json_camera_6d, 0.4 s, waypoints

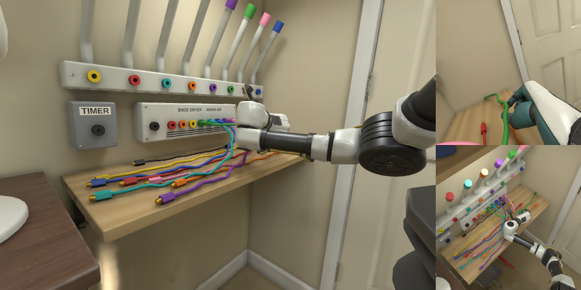R 197 -52 764, 4 33 94, 98 -19 2, 0, tips 15 37 125, 16 56 126, 6 44 74, -10 40 66, -22 39 59. Base. Camera 979, 3 -98 -20
{"arm": {"position": [0.197, -0.052, 0.764], "rotation": [-0.181, -0.926, 0.330, 0.982, -0.186, 0.018], "gripper": 0.000, "thumb": [0.015, 0.037, 0.125], "index": [0.016, 0.056, 0.126], "middle": [0.006, 0.044, 0.074], "ring": [-0.010, 0.040, 0.066], "little": [-0.022, 0.039, 0.059]}, "base": [0.000, 0.000, 0.000]}

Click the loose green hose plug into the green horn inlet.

{"arm": {"position": [0.199, -0.049, 0.763], "rotation": [-0.175, -0.906, 0.386, 0.984, -0.174, 0.037], "gripper": 0.000, "thumb": [0.015, 0.036, 0.125], "index": [0.016, 0.058, 0.126], "middle": [0.006, 0.043, 0.073], "ring": [-0.009, 0.040, 0.066], "little": [-0.022, 0.039, 0.059]}, "base": [0.000, 0.000, 0.000]}
